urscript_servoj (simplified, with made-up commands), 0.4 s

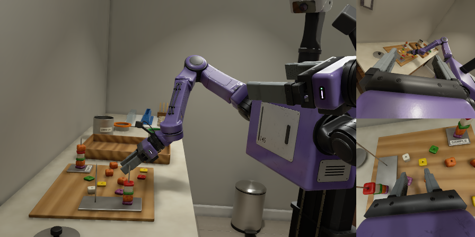R joints 130 44 28 125 18 59 97, 551 -239 94, 74 -8 -67, -11 -99 0, 45. L joints 152 104 64 104 131 91 -58, 401 360 459, 34 -94 -9, -88 -35 33, 94. Torso joints 761. Base. Camera 711 815 481, -30 -94 -19, -95 29 8
right: servoj([2.2747, 0.7681, 0.4859, 2.1902, 0.3190, 1.0290, 1.6932])
right: rq_move(133)
left: servoj([2.6521, 1.8168, 1.1166, 1.8194, 2.2797, 1.5857, -1.0054])
left: rq_move(0)
set_torso([0.761])
set_base([0.000, 0.000, 0.0000])

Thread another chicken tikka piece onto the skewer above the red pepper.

right: servoj([2.3298, 1.0003, 0.3162, 2.0062, 0.3320, 0.6658, 1.5469])
left: servoj([2.6519, 1.8171, 1.1168, 1.8185, 2.2790, 1.5870, -1.0062])
set_base([0.000, 0.000, -0.0002])
